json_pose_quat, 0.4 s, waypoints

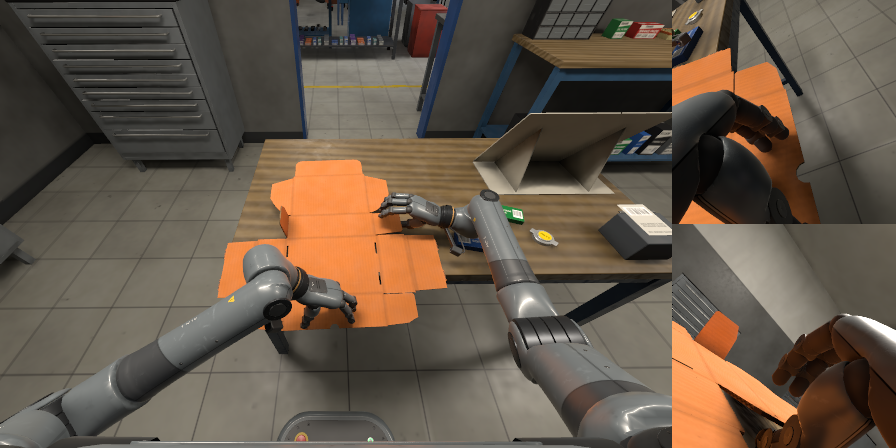R 625 -151 851, 28 77 -58, 4 59 80, 40, tips 17 19 123, 26 75 125, 6 75 124, -15 75 121. L 352 20 805, -11 0 -99, -22 98 2, 92, tips 16 7 124, 29 -101 125, 6 -101 125, -13 -40 66. Base. Head 0 49. Camera 128 0 1391, 66 0 -75, 0 -100 0
{"right": {"position": [0.625, -0.151, 0.851], "rotation": [0.117, 0.079, 0.885, 0.443], "gripper": 0.040, "thumb": [0.017, 0.019, 0.123], "index": [0.026, 0.075, 0.125], "middle": [0.006, 0.075, 0.124], "ring": [-0.015, 0.075, 0.121]}, "left": {"position": [0.352, 0.020, 0.805], "rotation": [0.056, 0.109, -0.992, -0.004], "gripper": 0.092, "thumb": [0.016, 0.007, 0.124], "index": [0.029, -0.101, 0.125], "middle": [0.006, -0.101, 0.125], "ring": [-0.013, -0.040, 0.066]}, "base": [0.000, 0.000, 0.000], "head": [0.001, 0.850]}

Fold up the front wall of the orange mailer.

{"right": {"position": [0.625, -0.152, 0.852], "ring": [-0.016, 0.075, 0.121]}, "left": {"position": [0.407, 0.029, 0.845], "rotation": [0.009, 0.093, -0.996, 0.000], "thumb": [0.017, 0.007, 0.124], "index": [0.028, -0.100, 0.125], "middle": [0.006, -0.101, 0.124]}}
